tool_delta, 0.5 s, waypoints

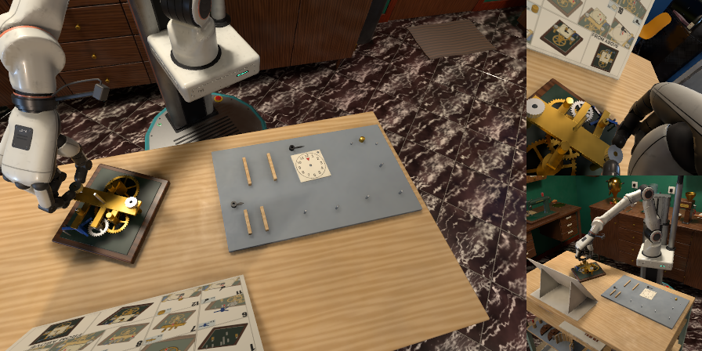R -385 587 282, 0 100 -1, -23 -1 -97, 9, tips 25 45 154, 25 85 156, 9 64 92, -14 59 82, -31 59 74. Base. Camera 661, 4 87 49, 100 -5 0

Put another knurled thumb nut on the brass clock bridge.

R501500505500501501491t499503499i501497499m500500500r500501499l501500500
